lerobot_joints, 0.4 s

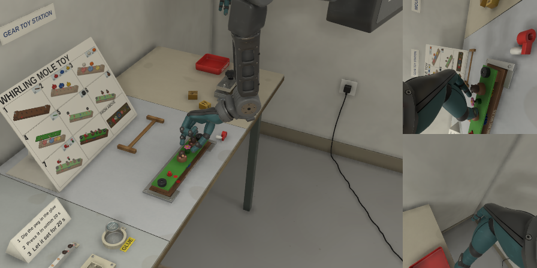R joints 81 17 -91 91 -125 87 -57, 560 25 199, -1 32 -95, 74 -64 -22, 72, tips 15 -12 123, 16 105 124, 6 44 75, -10 40 66. L joints -7 108 -78 121 -39 -62 112, 192 638 54, 4 67 -74, -100 2 -5, 17, tips 15 -25 124, 15 -69 125, 6 -43 74, -10 -40 66. Torso joints 387. Base. Camera -514 1403 862, 52 -61 -59, -75 -66 1
{"right_j1.pos": 81.3, "right_j2.pos": 16.6, "right_j3.pos": -91.4, "right_j4.pos": 91.3, "right_j5.pos": -125.4, "right_j6.pos": 87.5, "right_j7.pos": -56.6, "right_grip.pos": 75, "right_thumb_x.pos": 15.1, "right_thumb_y.pos": -12.3, "right_thumb_z.pos": 123.0, "right_index_x.pos": 15.5, "right_index_y.pos": 105.5, "right_index_z.pos": 123.8, "right_middle_x.pos": 5.9, "right_middle_y.pos": 43.9, "right_middle_z.pos": 74.7, "right_ring_x.pos": -10.2, "right_ring_y.pos": 40.0, "right_ring_z.pos": 66.1, "left_j1.pos": -6.9, "left_j2.pos": 108.5, "left_j3.pos": -78.2, "left_j4.pos": 120.6, "left_j5.pos": -39.2, "left_j6.pos": -61.8, "left_j7.pos": 112.3, "left_grip.pos": 17, "left_thumb_x.pos": 14.9, "left_thumb_y.pos": -24.7, "left_thumb_z.pos": 124.5, "left_index_x.pos": 15.3, "left_index_y.pos": -69.4, "left_index_z.pos": 125.4, "left_middle_x.pos": 5.9, "left_middle_y.pos": -43.3, "left_middle_z.pos": 73.6, "left_ring_x.pos": -9.9, "left_ring_y.pos": -40.3, "left_ring_z.pos": 65.7, "t1.pos": 386.7, "forward.pos": 0.0, "left.pos": 0.0, "turn_left.pos": 0.0}

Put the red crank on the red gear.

{"right_j1.pos": 81.3, "right_j2.pos": 16.6, "right_j3.pos": -91.4, "right_j4.pos": 91.3, "right_j5.pos": -125.4, "right_j6.pos": 87.5, "right_j7.pos": -56.6, "right_grip.pos": 75, "right_thumb_x.pos": 14.9, "right_thumb_y.pos": -12.0, "right_thumb_z.pos": 123.1, "right_index_x.pos": 15.7, "right_index_y.pos": 105.6, "right_index_z.pos": 124.2, "right_middle_x.pos": 5.9, "right_middle_y.pos": 43.9, "right_middle_z.pos": 74.6, "right_ring_x.pos": -10.2, "right_ring_y.pos": 40.2, "right_ring_z.pos": 66.5, "left_j1.pos": -6.6, "left_j2.pos": 113.5, "left_j3.pos": -74.9, "left_j4.pos": 127.9, "left_j5.pos": -27.9, "left_j6.pos": -63.5, "left_j7.pos": 100.5, "left_grip.pos": 28, "left_thumb_x.pos": 14.9, "left_thumb_y.pos": -18.2, "left_thumb_z.pos": 124.5, "left_index_x.pos": 15.3, "left_index_y.pos": -75.4, "left_index_z.pos": 125.4, "left_middle_x.pos": 5.8, "left_middle_y.pos": -43.1, "left_middle_z.pos": 73.4, "left_ring_x.pos": -9.9, "left_ring_y.pos": -40.3, "left_ring_z.pos": 65.8, "t1.pos": 386.7, "forward.pos": 0.1, "left.pos": 0.0, "turn_left.pos": 0.0}
